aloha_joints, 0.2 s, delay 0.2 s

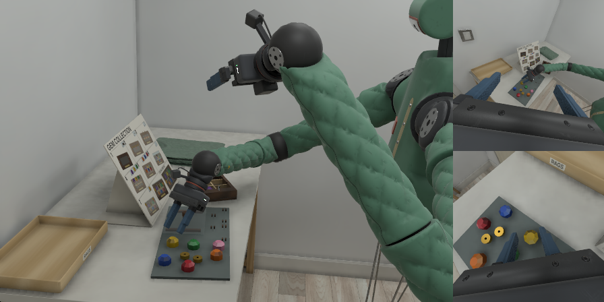R joints 55 26 -69 104 -129 61 15, 777 119 67, 36 54 -76, 83 -56 0, 44. L joints 20 69 26 120 -62 78 -16, 572 468 568, 50 -76 -41, -83 -56 2, 110. Torso joints 684. Base. Camera 477 1511 758, 10 -95 -30, -99 -12 3
[0.347, 1.204, 0.447, 2.093, -1.079, 1.353, -0.272, 1.00, 0.967, 0.453, -1.208, 1.810, -2.255, 1.062, 0.257, 0.40, 0.684, 0.000, 0.000, 0.000]

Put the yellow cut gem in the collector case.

[0.348, 1.205, 0.446, 2.093, -1.079, 1.353, -0.272, 1.00, 0.953, 0.454, -1.228, 1.792, -2.270, 1.028, 0.253, 0.40, 0.684, 0.000, 0.000, 0.000]
